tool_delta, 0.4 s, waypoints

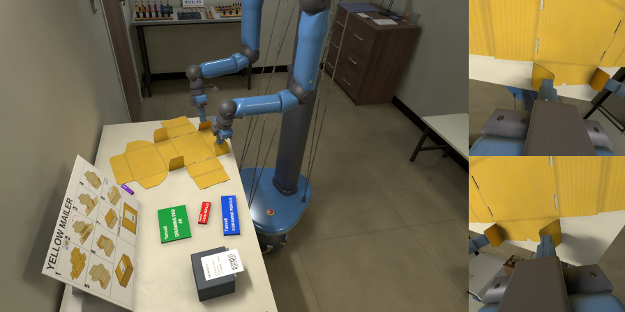R -141 856 1276, 15 94 -30, -44 33 84, 0. L -52 856 1103, -15 94 30, -43 -33 84, 0. Base. Camera 929, 1 65 76, 100 -2 0

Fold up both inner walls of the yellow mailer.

R528550454482499499500 L528450454517498500500 B499500500
